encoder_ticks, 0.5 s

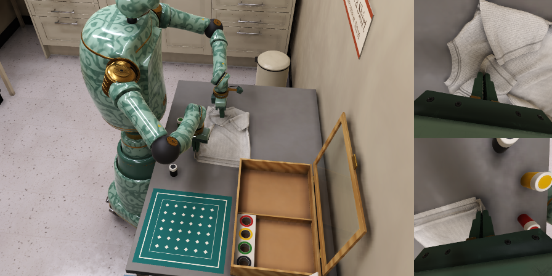R joints 75 51 -105 129 86 -85 26, 313 -182 50, -2 6 -100, -99 14 3, 3. L joints 74 24 -101 102 89 -90 111, 403 70 24, 5 0 -100, 1 -100 0, 4. Torso joints 351. Base. Camera 498 -1273 1261, -9 69 -72, 99 11 -1
2906,2626,855,3512,3022,1079,2347,3,2890,2321,904,3210,3057,1025,3309,4,351,0,0,2048

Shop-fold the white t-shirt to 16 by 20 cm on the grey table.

2933,2619,880,3421,3121,1087,2199,2,2902,2319,912,3198,3086,1019,3294,5,351,0,0,2048
